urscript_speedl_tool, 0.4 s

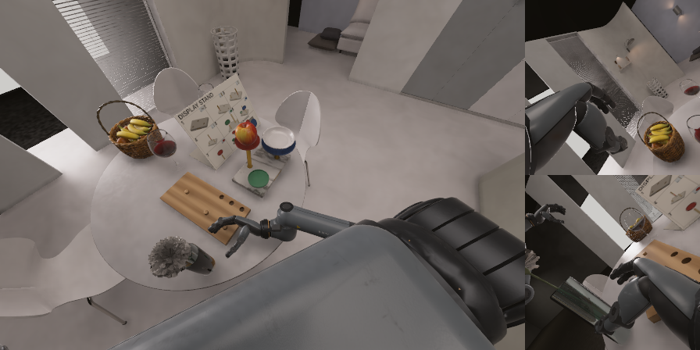R -135 591 149, -77 7 -63, -63 -2 77, 84, tips 17 -4 124, 28 97 125, 6 97 125, -17 97 121. L -561 211 293, -17 79 59, 14 61 -78, 60, tips 17 -9 124, 27 -85 125, 6 -85 125, -16 -85 121. Base. Head -24 55. Camera 1449, 0 82 57, 100 0 0

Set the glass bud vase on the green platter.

speedl(in_tool([0.000, -0.002, 0.018, 0.00, 0.01, 0.02]), a=5) # right
rq_move(33) # right
set_thumb([0.000, 0.000, 0.000]) # right
set_index([0.000, 0.000, 0.000]) # right
set_middle([0.000, 0.000, 0.000]) # right
set_ring([0.000, 0.000, 0.000]) # right
speedl(in_tool([0.000, 0.000, 0.000, 0.00, 0.00, 0.00]), a=5) # left
rq_move(95) # left
set_thumb([0.000, 0.000, 0.000]) # left
set_index([0.000, 0.000, 0.000]) # left
set_middle([0.000, 0.000, 0.000]) # left
set_ring([0.000, 0.000, 0.000]) # left
set_base([0.000, 0.000, 0.000])
set_head([0.00, 0.00])
